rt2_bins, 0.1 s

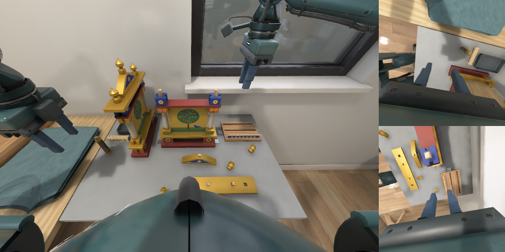R 493 -177 300, 0 1 -100, 100 0 0, 26. L 317 328 230, 0 0 -100, 100 1 0, 48. Base. Head 0 46. Camera 110 0 492, 70 0 -72, 0 -100 0

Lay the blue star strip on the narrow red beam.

0 129 117 114 128 128 128 194 128 128 128 128 128 128 143 128 128 128 128 128
